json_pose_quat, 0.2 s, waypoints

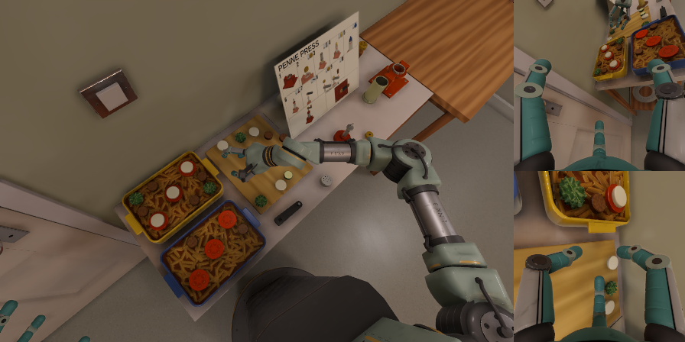R 639 -57 86, 51 49 -71, 85 -39 35, 59, tips 0 -37 147, 32 19 146, -33 19 146. L 442 462 247, 57 -74 -34, -81 -58 -9, 142, tips 0 82 147, 71 -41 147, -71 -41 147. Base. Camera 336 96 840, 29 -25 -92, -50 -86 7
{"right": {"position": [0.639, -0.057, 0.086], "rotation": [0.045, -0.741, -0.552, -0.380], "gripper": 0.059, "thumb": [0.000, -0.037, 0.147], "index": [0.032, 0.019, 0.146], "middle": [-0.033, 0.019, 0.146]}, "left": {"position": [0.442, 0.462, 0.247], "rotation": [0.227, 0.716, -0.398, 0.527], "gripper": 0.142, "thumb": [0.000, 0.082, 0.147], "index": [0.071, -0.041, 0.147], "middle": [-0.071, -0.041, 0.147]}, "base": [0.000, 0.000, 0.000]}

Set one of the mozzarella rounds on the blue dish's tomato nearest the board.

{"right": {"position": [0.679, -0.113, 0.081], "rotation": [0.022, -0.767, -0.513, -0.384], "index": [0.033, 0.019, 0.147]}}
